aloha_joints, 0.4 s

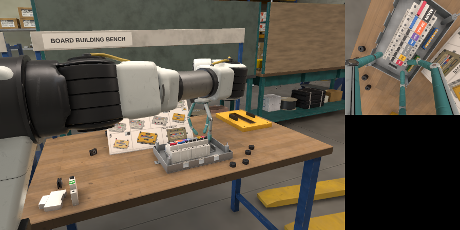R joints 78 73 -74 52 -96 92 158, 504 -666 93, -4 1 -100, 100 1 -4, 65, tips 0 -72 199, 19 11 200, -20 11 200. Torso joints 379. Base. Camera -373 -204 497, 89 -33 -30, -35 -93 -3
[1.362, 1.271, -1.293, 0.900, -1.670, 1.603, 2.754, 0.37, 0.000, -0.072, 0.199, 0.019, 0.011, 0.200, -0.020, 0.011, 0.200, 0.379, 0.000, 0.000, 0.000]

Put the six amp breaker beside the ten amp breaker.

[1.425, 1.357, -1.262, 1.194, -1.665, 1.724, 2.606, 0.37, 0.000, -0.073, 0.200, 0.019, 0.011, 0.200, -0.019, 0.011, 0.200, 0.379, 0.000, 0.000, 0.000]
